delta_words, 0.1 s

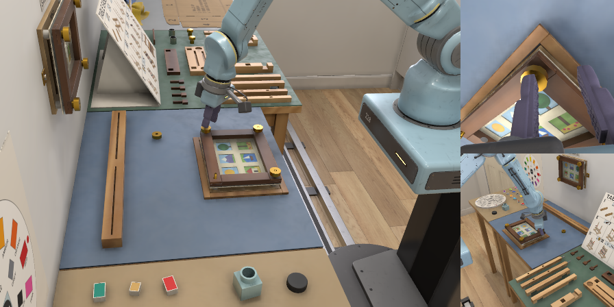R -23 575 977, -19 98 -6, 42 14 90, 34. Base. Camera 640, 3 56 83, 100 -6 0

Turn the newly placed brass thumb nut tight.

R left 7 down 5 near 10 tipaway 0 B500500500
